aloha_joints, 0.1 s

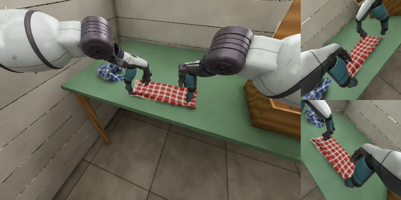R joints 122 41 -83 125 56 -79 65, 669 -5 95, 1 -1 -100, 93 36 1, 70, tips 21 13 153, 30 103 154, 6 103 154. L joints 130 68 -92 131 68 -62 44, 639 200 96, -1 0 -100, -91 42 1, 70, tips 21 -13 153, 30 -103 155, 5 -103 155. Torso joints 291. Base. Camera 251 24 441, 66 21 -72, 30 -95 0
[2.278, 1.188, -1.614, 2.278, 1.194, -1.086, 0.761, 0.59, 0.021, -0.013, 0.153, 0.030, -0.103, 0.155, 0.005, -0.103, 0.155, 2.129, 0.711, -1.455, 2.175, 0.984, -1.374, 1.127, 0.59, 0.021, 0.013, 0.153, 0.030, 0.103, 0.154, 0.006, 0.103, 0.154, 0.291, 0.000, 0.000, 0.000]

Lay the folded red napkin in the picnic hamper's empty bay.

[2.279, 1.164, -1.599, 2.240, 1.304, -1.032, 0.565, 0.58, 0.021, -0.013, 0.153, 0.030, -0.103, 0.155, 0.005, -0.103, 0.155, 2.134, 0.707, -1.444, 2.099, 1.067, -1.253, 0.917, 0.59, 0.021, 0.013, 0.153, 0.030, 0.103, 0.154, 0.005, 0.103, 0.155, 0.291, 0.000, 0.000, 0.000]
